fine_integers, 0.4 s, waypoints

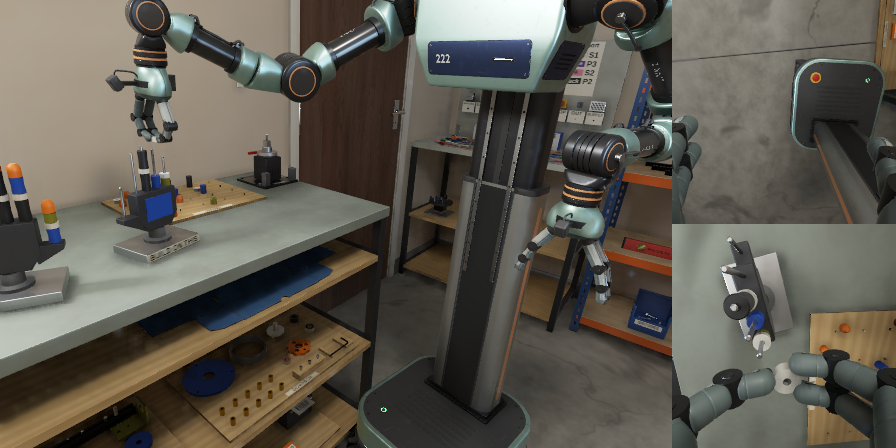R 635 -395 1068, 1 -8 -100, 18 -98 8, 10, tips 0 -15 129, 12 11 130, -12 14 131. L 151 262 876, 0 0 -100, 0 -100 0, 126, tips 0 75 145, 12 -74 147, -12 -74 147. Base. Camera 923 481 1226, -63 -69 -36, -75 66 4
63519,-39526,106775,30478,2756,80,1011,0,-1463,12856,1152,1141,13001,-1151,1376,13089,15111,26191,87636,-31406,6,42,12610,0,7514,14545,1151,-7406,14654,-1152,-7406,14654,0,0,0

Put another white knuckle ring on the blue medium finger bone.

65581,-36489,108332,30362,2972,143,0,0,-966,12642,1152,820,12839,-1151,638,12727,15025,26167,87656,-31440,8,37,12610,0,7515,14544,1152,-7410,14652,-1151,-7410,14652,30,5,2
